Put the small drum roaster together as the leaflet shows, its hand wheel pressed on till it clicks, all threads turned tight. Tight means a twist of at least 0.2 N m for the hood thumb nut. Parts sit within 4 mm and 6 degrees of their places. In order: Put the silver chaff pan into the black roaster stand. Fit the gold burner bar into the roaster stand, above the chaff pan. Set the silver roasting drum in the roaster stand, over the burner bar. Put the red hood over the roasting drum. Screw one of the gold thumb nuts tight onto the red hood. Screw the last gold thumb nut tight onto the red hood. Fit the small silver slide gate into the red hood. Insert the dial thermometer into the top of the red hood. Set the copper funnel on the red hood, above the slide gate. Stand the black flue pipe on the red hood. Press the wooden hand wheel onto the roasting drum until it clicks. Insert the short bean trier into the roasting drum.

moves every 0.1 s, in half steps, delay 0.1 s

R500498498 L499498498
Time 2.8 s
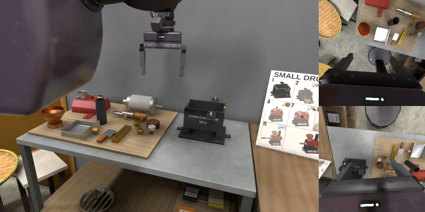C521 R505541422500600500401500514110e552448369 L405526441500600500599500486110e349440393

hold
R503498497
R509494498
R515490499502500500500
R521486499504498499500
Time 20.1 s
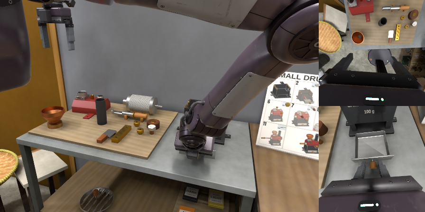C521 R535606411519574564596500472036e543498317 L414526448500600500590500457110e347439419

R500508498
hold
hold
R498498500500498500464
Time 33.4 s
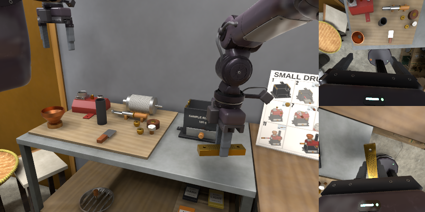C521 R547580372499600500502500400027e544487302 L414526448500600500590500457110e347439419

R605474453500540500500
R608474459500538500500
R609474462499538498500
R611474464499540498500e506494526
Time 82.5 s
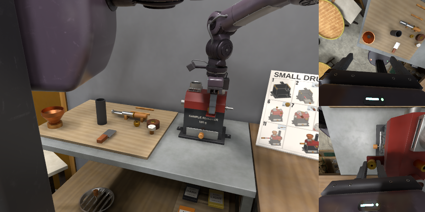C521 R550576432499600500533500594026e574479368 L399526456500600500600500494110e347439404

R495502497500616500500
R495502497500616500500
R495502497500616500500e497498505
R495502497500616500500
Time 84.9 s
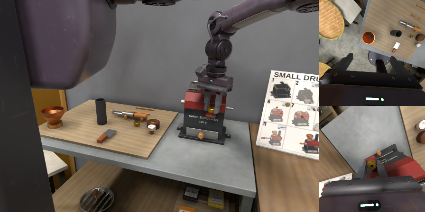C521 R550577432500600500429500571035e575482368 L399526456500600500600500494110e347439405

R499498498500412500500
R497496497500394500500e501494506
R497496497500386500500
R498498500502384500500
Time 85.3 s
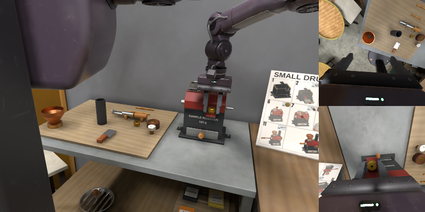C521 R550577432500600499402500521033e574482368 L399526456500600500600500494110e347439404

R499500498500386500500
R499498498500386500500e500494508
R499498498500384500500
R497498497500384500500
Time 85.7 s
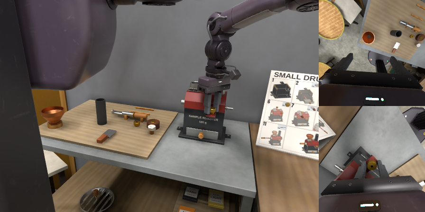C521 R550577432500600500422500437033e574482368 L399526456500600500600500494110e347439404

R497498497500386500500
R499498498500386500500
R499498498500386500500e498492508 Le504500501
R499498498500386500500
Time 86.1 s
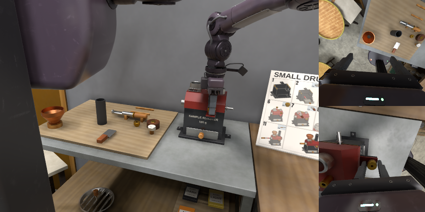C521 R550577432500600499510499401033e574481369 L399526456500600500600500494110e347438404

R499496498502384500500
R499498498500384500500
R499498498500386500500
R499498498500386500500e497492505
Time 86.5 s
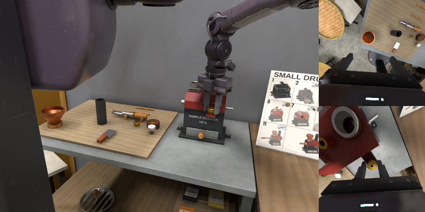C521 R550577432500600499577500437033e574481368 L399526456500600500600500494110e347438404

R499498498500386500500
R498498500502384500490
R499498498502384500500
R499498498500394500500
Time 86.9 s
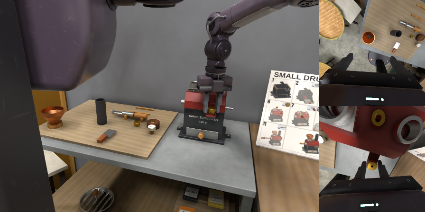C521 R550577432500600500598500520033e574480368 L399526456500600500600500494110e347439404

R497498497500434500500e496492509
R497498497500478500500
hold
R497498497500500500496
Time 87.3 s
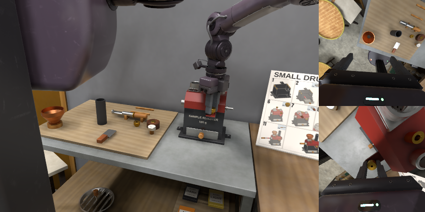C521 R550577432500600500576500565026e574479368 L399526456500600500600500494110e347439404

hold
hold
R497498497500546500500
R497498497500590500500
R497498497500606500500
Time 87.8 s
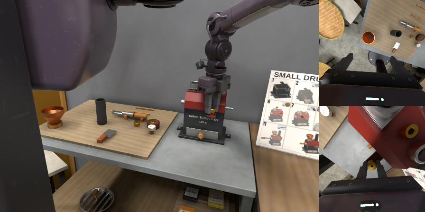C521 R550577432500600500589500546026e574479368 L399526456500600500600500494110e347439404

R497498497500608500500
R497498497500606500500
R497498497500608500500e496498507
R497498497500608500500
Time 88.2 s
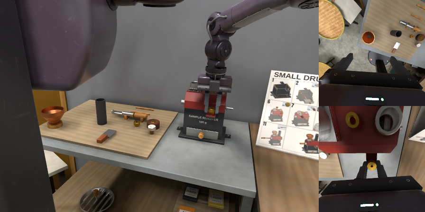C521 R550577432500600500594500467026e574480368 L399526456500600500600500494110e347439404

R497498497500606500500
R497498497500608500500
R497498497500608500500
R497498497500606500500
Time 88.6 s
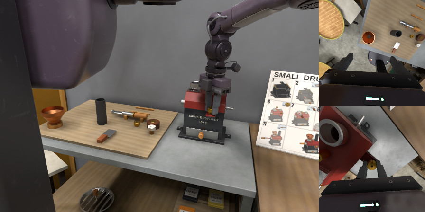C521 R550577432500600500540500408026e574481368 L399526456500600500600500494110e347438404

R497498497500606500500e498496508 Le505500503
R497496497500606500500
R496496499500606500500
R497496497500606500500
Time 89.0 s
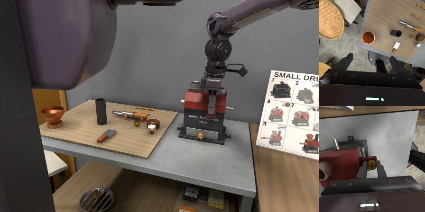C521 R550577432500600500461500408026e574481368 L399526456500600500600500494110e347438404

R497496497500606500500
R497496497500606500500
R497496497500606500500
R497496497500606500500e501498506
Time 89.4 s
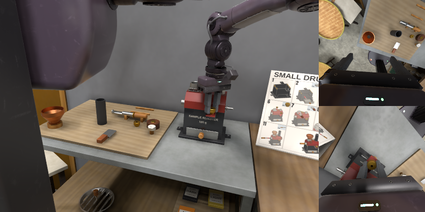C521 R550577432500600500406500465025e575482368 L399526456500600500600500494110e347438404

R495496497500606500500
R495496497500606500500
R495496497500604500508
R495496497500590500500
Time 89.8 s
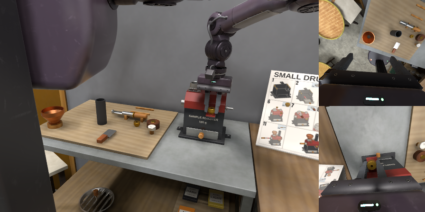C521 R550577432500600500411500545025e575482368 L399526456500600500600500494110e347438404

R495496497500564500500
R495496497500508500500
R499498498500450500500e501494506
R500500498500412500500
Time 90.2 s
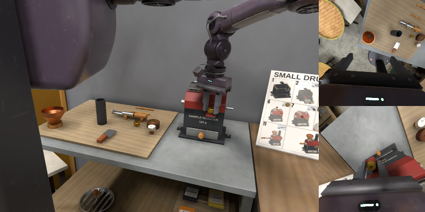C521 R549576432500600500425500566033e575483367 L398526456500600500600500494110e347438404

R500498500500394500500
R499498498500386500500
R499498498500384500500
R499498498500386500500e500494508
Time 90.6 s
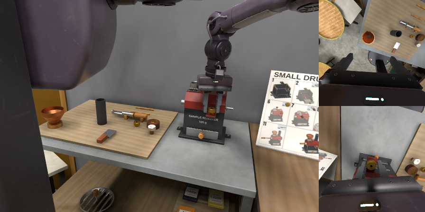C521 R549577432500600500400500491033e575482368 L399526456500600500600500494110e347438404

R499498498500386500500
R498498500500384500500
R499498498500386500500
R499498498500386500500e501494506
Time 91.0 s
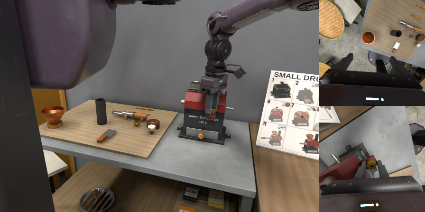C521 R549577432500600499444499417033e574482368 L399526456500600500600500494110e347438404

R497498497500384500500 Le501508504
R496498499500384500500
R499498498500386500500e499496504
R499498498502386500500
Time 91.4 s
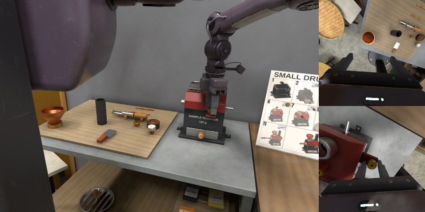C521 R549577432500600499539499408033e574481368 L399526456500600500600500494110e347439404

R499498498502386500500
R499498498500384500500e496492507
R499498498500384500500
R498498500500386500500
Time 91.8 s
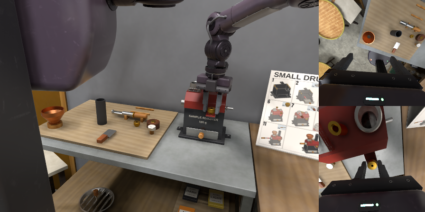C521 R549577432500600500593500462033e574480368 L399526456500600500600500494110e347439404

R499498498500386500500
R499498498502386500500
R499498498502384500491e497494505
R499498498500384500500
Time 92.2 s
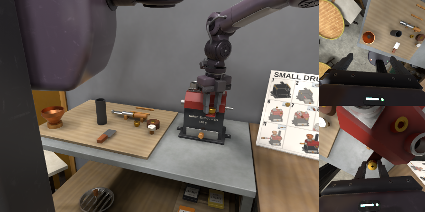C521 R549577432500600500588500547033e574480368 L399526456500600500600500494110e347439404

R499496498500394500500
R499498498500434500500
hold
R497498497500496500496
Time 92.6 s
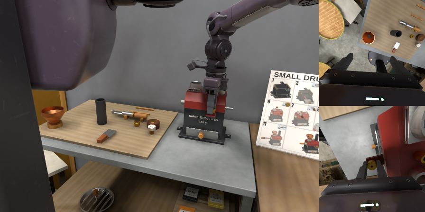C521 R549577432500600500544500590026e574479369 L399526456500600500600500494110e347439404

hold
hold
hold
R499498498500550500500
R499498498500600500500e496500507
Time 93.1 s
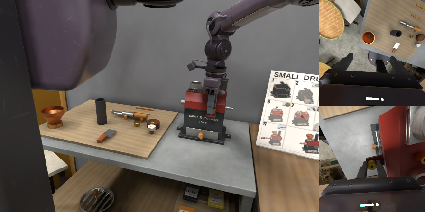C521 R549577432500600500543500590026e574479369 L399526456500600500600500494110e347439404

R499498498500614500500
R497498497500614500500
R497498495500614500500
R497498495500616500500e497498505
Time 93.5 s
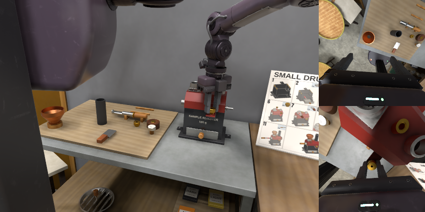C521 R550577432500600500595500530026e574480368 L399526456500600500600500494110e347439404

R497498495498616500500
R495498495498616500500
R495498497500614500500
R495498497500614500500
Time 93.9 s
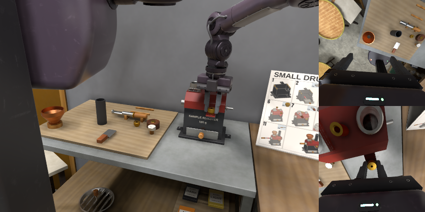C521 R550577432500600500583500445026e574480368 L399526456500600500600500494110e347439404

R495498497500616500500
R495498497500616500500e498498508 Le505500503
R498498500500614500500
R499498498500614500500
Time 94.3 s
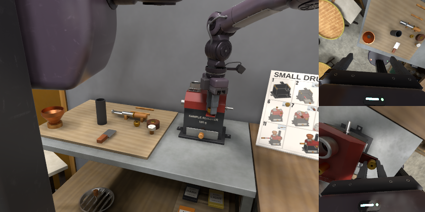C521 R549577432500600500510500400025e575481368 L399526456500600500600500494110e347439404

R499498498500614500500
R499498498500614500500
R497498497500616500500
R497498497500616500500e501498506
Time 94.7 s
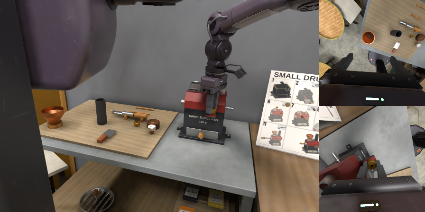C521 R550577432500600500422500437025e575482368 L399526456500600500600500494110e347439404

R497498497500614500500
R497498495500614500500
R497498495500616500500
R497498495500612500508
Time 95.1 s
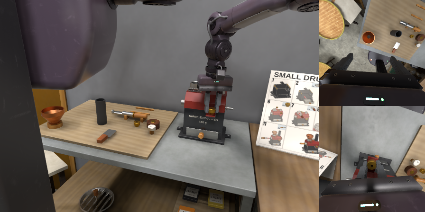C521 R550577432500600500400500509025e575482367 L399526456500600500600500494110e347438404

R497498497500598500500
R495498497500572500500e501496506
R495498497500512500500
R498498500500452500500
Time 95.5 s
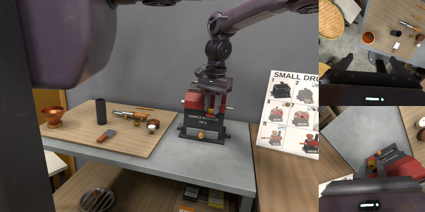C521 R550577432500600500432500573032e575482367 L399526456500600500600500494110e347439404

R500500498500412500500
R499500498500392500500
R499498498500386500500
R499496498500386500500e501494506
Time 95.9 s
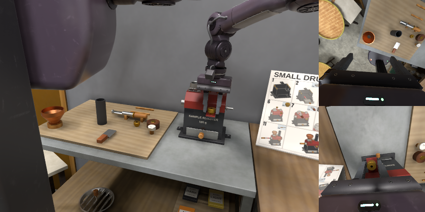C521 R549577432500600500403500524033e575482367 L399526456500600500600500494110e347439404

R499498498500386500500
R496498499500384500500
R499498498500384500500
R499498498500386500500e501494506
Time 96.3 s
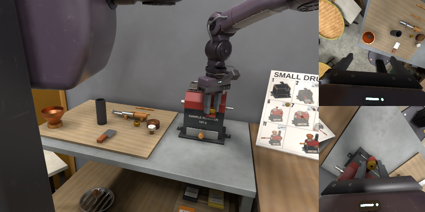C521 R549577432500600500420500440033e575482368 L399526456500600500600500494110e347439404

R499498498500386500500
R498498500500384500500
R499498498500384500500
R499498498500384500500e499494506
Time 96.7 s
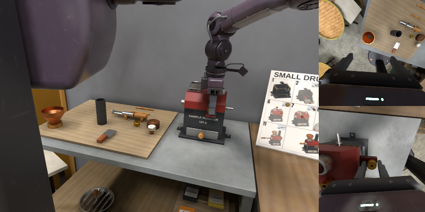C521 R550577432500600499495499400033e574481368 L399526456500600500600500494110e347438404

R499498498502386500500
R499498498502386500500
R499498498500386500500
R498498500500386500500e498492510 Le504500501
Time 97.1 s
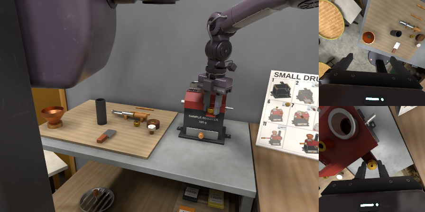C521 R550577432500600500575500433033e574481368 L399526456500600500600500494110e347438405

R498498500500384500500
R499496498500384500500
R497498495500386500500
R499498498502386500490
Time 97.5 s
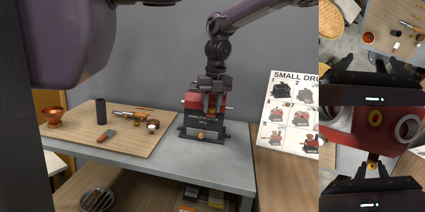C521 R550577432500600499599500516033e574480369 L399526456500600500600500494110e347438404

R499498498502386500500e497494505
R499498498500392500500
R498498500500434500500
R499500498500478500500
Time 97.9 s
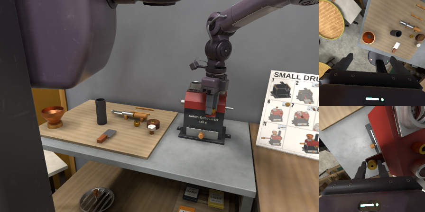C521 R550577432500600500552500585027e574479369 L399526456500600500600500494110e347438404

hold
hold
R499500498500500500496
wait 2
R499500498500546500500
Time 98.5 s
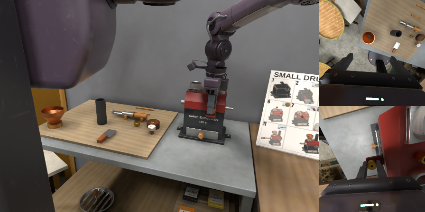C521 R550577432500600500543500590026e574479369 L399526456500600500600500494110e347438404

R499500498500592500500
R499500498500606500500
R497500497500608500500e498498508 Le504500501
R497500497500608500500 Le501508504
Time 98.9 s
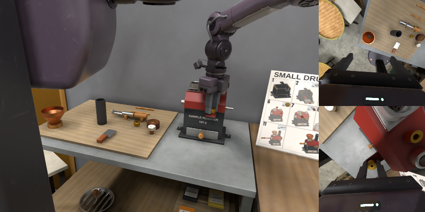C521 R550577432500600500584500555026e574480368 L399526456500600500600500494110e347438404

R497500497500606500500
R497500497500606500500
R497500497500608500500
R497500497500608500500
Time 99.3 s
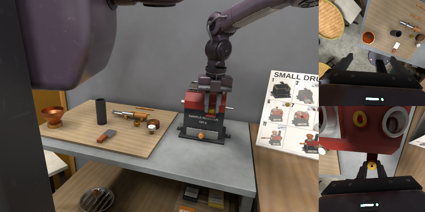C521 R550577432500600500597500476026e574480368 L399526456500600500600500494110e347439404

R497500497500606500500e498498508 Le503500503
R497500497500606500500
R497500497500608500500
R497500497500608500500
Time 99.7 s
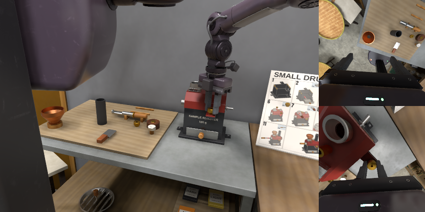C521 R550577432500600500549500413026e574480368 L399526456500600500600500494110e347439404

R495500497500606500500
R495500497500606502500
R497500497500606502500e501500506
R497500497500606500500
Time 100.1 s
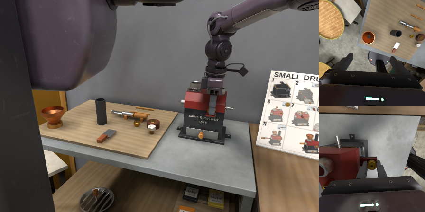C521 R550577432500600500470500405026e575482368 L399526456500600500600500494110e347439404

R496500499500606500500
R496500499500606500500
R496500499500606500500
R496500499500606500500e501498506
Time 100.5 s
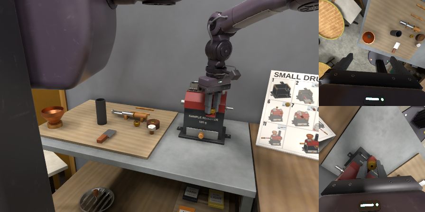C521 R550577432500600500410500457026e575482367 L399526456500600500600500494110e347439405

R496500499500606500500
R496500499500606500500
R496500499502604500510
R498500500502590500507
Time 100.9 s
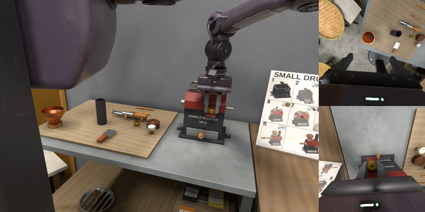C521 R550577432500600500407500537026e575482368 L399526456500600500600500494110e347439405

R498500500500566500500
R498500500500508500500
R498500500500450500500
R499498498500412500500e501494506
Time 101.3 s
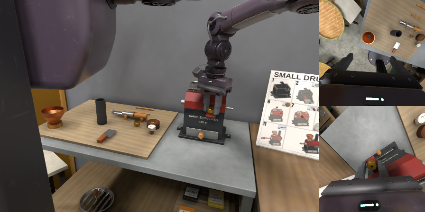C521 R550577432500600500430500571033e575483367 L399526456500600500600500494110e347439405

R497498497500392500500
R499496498500386500500
R499498498500386500500
R499498498500386500500e501494506
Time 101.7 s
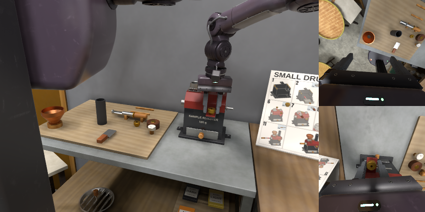C521 R550577432500600500400500492033e575482367 L399526456500600500600500494110e347439404

R499498498500384500500
R498498500500384500500
R499500498500386500500
R497498497500386500500
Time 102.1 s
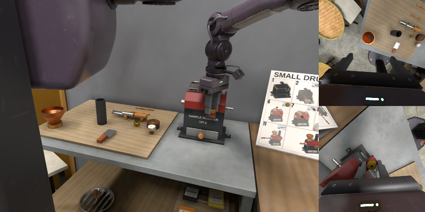C521 R550577432500600500435500424033e575482368 L399526456500600500600500494110e347439405

R497498497500384500500e498492508 Le504500501
R499498498500384500500
R500496500502386500500
R499498498502386500500
